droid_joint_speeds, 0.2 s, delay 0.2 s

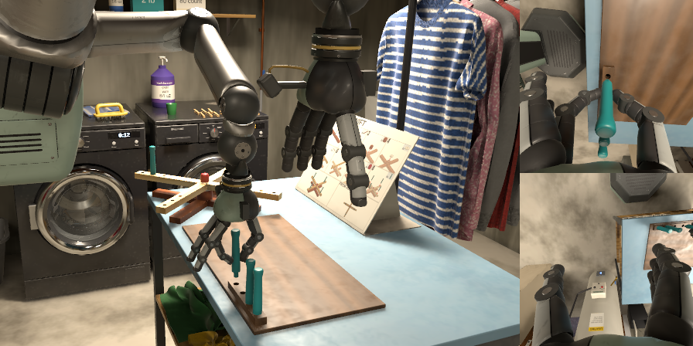R joints -14 133 24 125 -67 36 58, 415 -338 379, 0 0 -100, 0 100 0, 126, tips 0 -75 145, 23 74 147, 0 74 147, -23 74 147. L joints 95 14 -117 109 -64 -3 3, 426 39 92, 0 0 -100, 100 1 0, 11, tips 0 16 144, 23 -89 140, 0 -13 146, -23 -88 140. Torso joints 799. Base. Camera 82 -922 580, 36 89 -29, 93 -37 2

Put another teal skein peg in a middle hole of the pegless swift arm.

[0.01, 0.00, 0.00, -0.01, 0.00, 0.00, -0.01, 0.00, 0.000, 0.000, 0.000, 0.000, 0.000, 0.000, 0.000, 0.000, 0.000, 0.000, 0.000, 0.000, 0.14, 0.67, -0.15, 0.34, 0.00, -0.07, -0.38, 1.00, 0.000, 0.000, 0.000, 0.000, 0.000, 0.000, 0.000, 0.000, 0.000, 0.000, 0.009, 0.005, -0.002, 0.000, 0.000, 0.00]
